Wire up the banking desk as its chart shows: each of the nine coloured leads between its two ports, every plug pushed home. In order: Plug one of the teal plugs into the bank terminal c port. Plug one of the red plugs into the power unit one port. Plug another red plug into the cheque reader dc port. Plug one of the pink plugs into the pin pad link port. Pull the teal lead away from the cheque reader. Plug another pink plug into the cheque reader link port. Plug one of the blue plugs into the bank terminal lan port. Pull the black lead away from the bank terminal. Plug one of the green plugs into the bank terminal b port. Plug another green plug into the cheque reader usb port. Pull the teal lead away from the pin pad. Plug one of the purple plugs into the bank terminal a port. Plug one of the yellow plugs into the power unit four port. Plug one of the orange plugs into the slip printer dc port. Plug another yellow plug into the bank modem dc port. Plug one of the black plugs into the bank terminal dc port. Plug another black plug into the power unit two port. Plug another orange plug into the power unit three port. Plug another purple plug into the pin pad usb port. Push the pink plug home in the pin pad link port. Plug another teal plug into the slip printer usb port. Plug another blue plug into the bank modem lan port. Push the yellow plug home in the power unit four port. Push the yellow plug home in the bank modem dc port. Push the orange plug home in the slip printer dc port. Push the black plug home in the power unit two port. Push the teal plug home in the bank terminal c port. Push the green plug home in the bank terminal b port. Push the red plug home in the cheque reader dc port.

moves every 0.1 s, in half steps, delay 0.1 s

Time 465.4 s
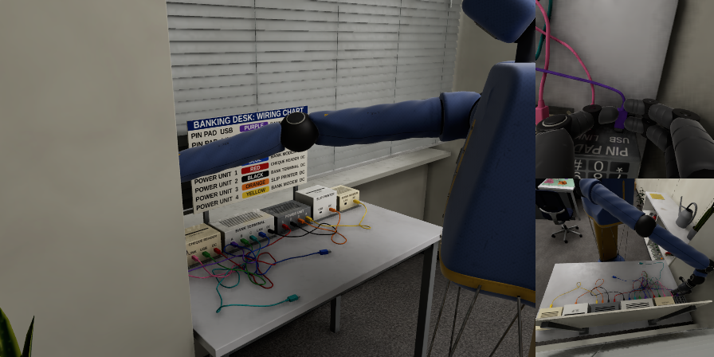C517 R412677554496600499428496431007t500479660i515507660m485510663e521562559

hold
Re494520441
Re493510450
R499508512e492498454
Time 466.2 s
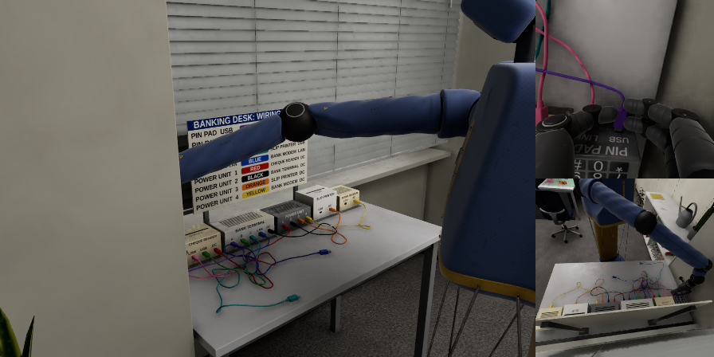C517 R412677554496600499428496431007t500479661i515507661m485510663e521555563

Re492506454
R497506508499500494500
R496506509495498496500
R496504509492498497500
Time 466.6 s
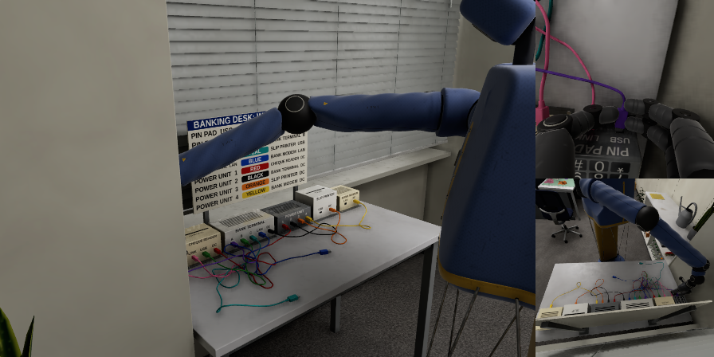C517 R413677554497600498428496431007t500480661i515508661m485511663e521549563

R494506508495500496500
R494508508504500495500
R492508507509498492500e488558416
R494508508513498490500e489582394
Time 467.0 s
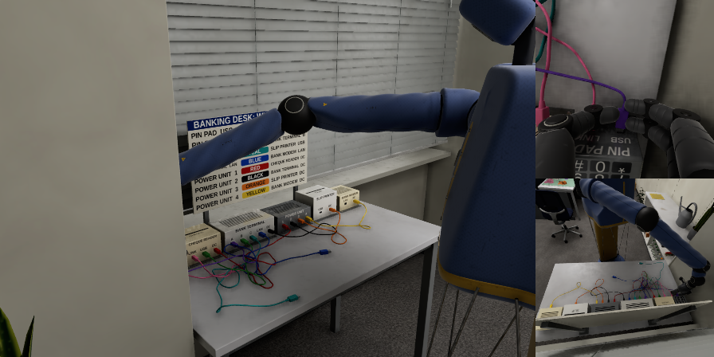C517 R413677554498600496427496431007t500481660i515509661m485512662e521550563

R495508506e493588400
hold
R498512506502500494500
R498512503500502497500
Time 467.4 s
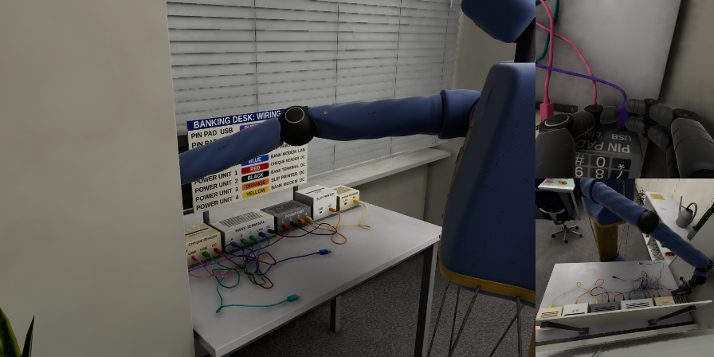C517 R412677555499600500428500430007t500481661i515509661m485512663e520557556

R499510504500502497500
hold
hold
hold
